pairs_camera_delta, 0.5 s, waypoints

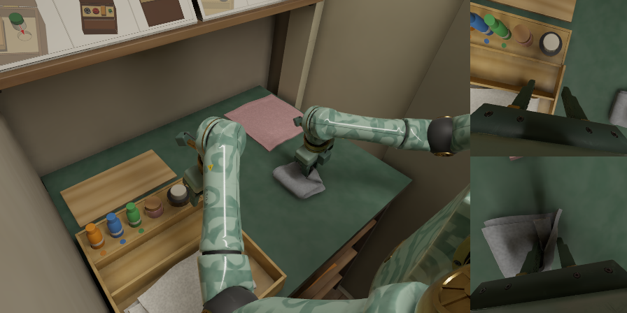R 226 36 936, 7 57 82, 76 -56 33, 32. L -69 88 721, -21 56 80, 76 -42 50, 54. Base. Camera 1495, 4 -72 -69

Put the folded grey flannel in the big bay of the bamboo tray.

R: position x=-30 y=-83 z=+16 rotation rx=+10.7 ry=-2.9 rz=+0.1 | L: position x=+124 y=-25 z=+66 rotation rx=+10.2 ry=+7.7 rz=-7.1 | base forward=+0 left=+0 turn_left=+0.0
